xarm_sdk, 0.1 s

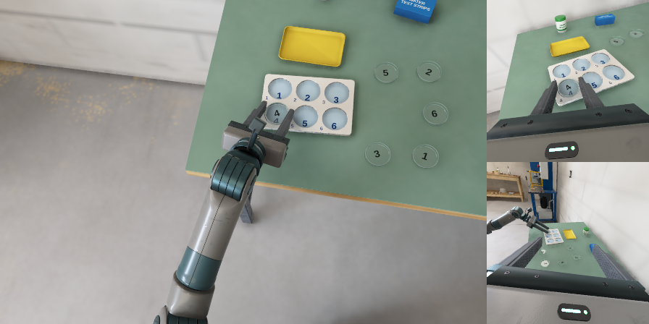R 681 -270 312, 41 84 -36, 89 -45 -2, 128. L 736 243 29, 79 -25 -56, -30 -95 0, 54. Camera 279 192 989, 33 11 -94, 7 -99 -10
right.set_servo_cartesian([681.1, -270.4, 311.5, -176.3, -69.1, 60.0])
right.set_gripper_position(850)
left.set_servo_cartesian([735.8, 242.6, 29.1, 179.7, -56.1, -17.3])
left.set_gripper_position(358)

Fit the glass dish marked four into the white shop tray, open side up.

right.set_servo_cartesian([681.3, -270.4, 311.4, -176.4, -69.1, 60.1])
left.set_servo_cartesian([735.4, 242.4, 27.3, 179.7, -56.0, -17.3])
left.set_gripper_position(478)
